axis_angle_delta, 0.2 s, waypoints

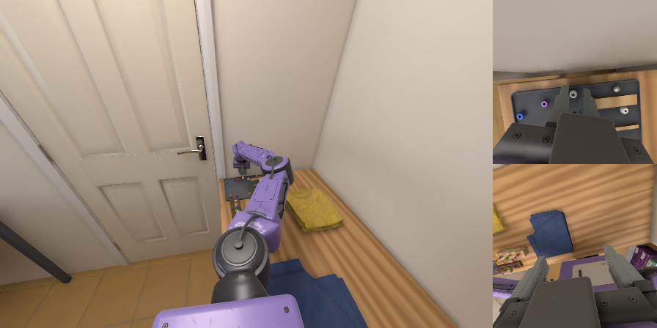R 355 46 496, 0 0 -100, 0 -100 0, 94. L 123 892 53, 8 36 -93, 98 -20 0, 21. Base. Head 84 33. Camera 59 89 635, 9 83 -55, 99 -10 0

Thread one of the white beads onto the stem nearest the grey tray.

right position: 0.0 0.0 0.0
left position: 0.0 0.0 -0.2; rotation: 0.80 0.08 -0.59 0.1
base: 0.0 0.0 0.0
